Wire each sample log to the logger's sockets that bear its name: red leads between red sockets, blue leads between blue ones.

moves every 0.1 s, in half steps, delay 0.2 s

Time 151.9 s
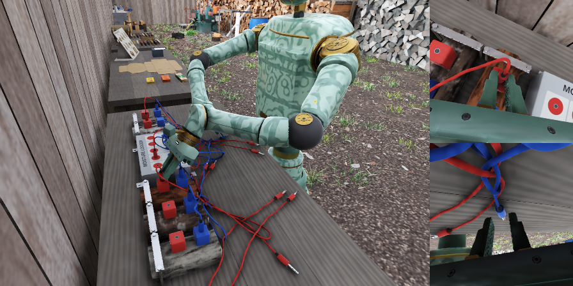C531 R509640501538581545423500564024e481567543 L459621400444576466448499585012e554574386

R502514504
hold
hold
R502500499500500500494 L503504501501500497516
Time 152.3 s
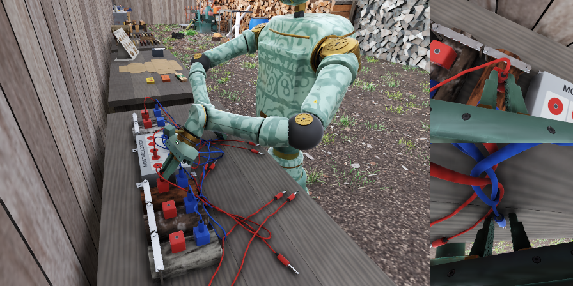C531 R510644502538581545423500564024e482570544 L459621400444576467448499585012e554574386

hold
hold
hold
hold
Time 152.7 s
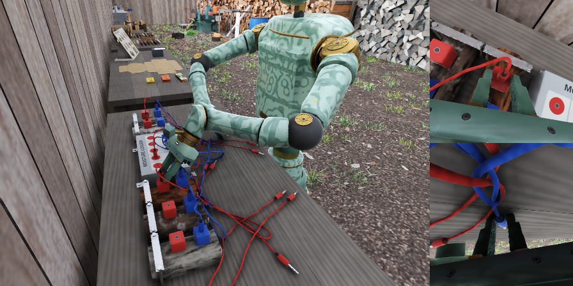C531 R510644502538581545423500564018e482570544 L459621400445577467448500585028e554574386

L500500500
R500500500500500500482
hold
hold
hold
